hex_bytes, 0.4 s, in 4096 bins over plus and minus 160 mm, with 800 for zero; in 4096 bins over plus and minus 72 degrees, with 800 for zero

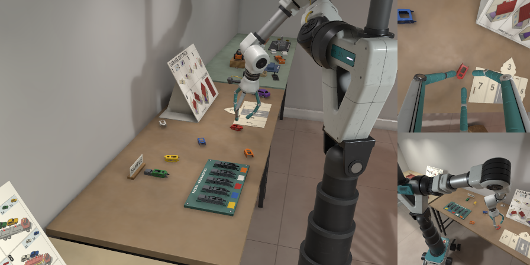R 201 673 1689, -13 95 30, 52 -19 83, 48, tips 0 -29 200, 27 16 199, -27 16 200. Base. Camera 746, 1 41 91, 100 -3 0

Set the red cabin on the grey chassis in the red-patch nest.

7FD808815800800800B88800800800800800800800800800800800800
